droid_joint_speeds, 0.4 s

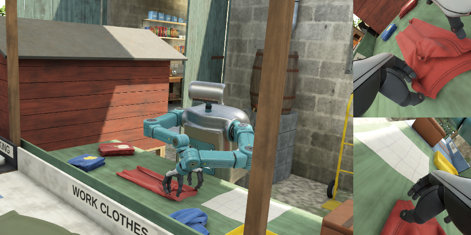R joints 101 -8 -90 78 86 -53 0, 441 213 44, 0 0 -100, 5 100 0, 37, tips 15 21 124, 21 73 126, 5 73 126. L joints 94 47 -78 78 113 -73 -59, 586 220 42, 0 0 -100, -8 100 0, 38, tips 15 -20 124, 21 -74 125, 4 -74 126. Torso joints 168. Base. Camera 1670 1322 718, -68 -70 -20, -72 69 6

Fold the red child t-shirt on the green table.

[-0.13, -0.09, -0.04, -0.17, 0.01, 0.04, -0.22, 0.60, 0.000, 0.000, 0.000, 0.000, 0.002, 0.000, 0.000, 0.000, 0.000, -0.11, -0.04, -0.01, -0.06, -0.04, 0.05, -0.11, 0.58, 0.000, 0.002, 0.000, 0.000, -0.003, 0.000, 0.000, -0.003, 0.000, 0.001, 0.000, 0.000, 0.000]
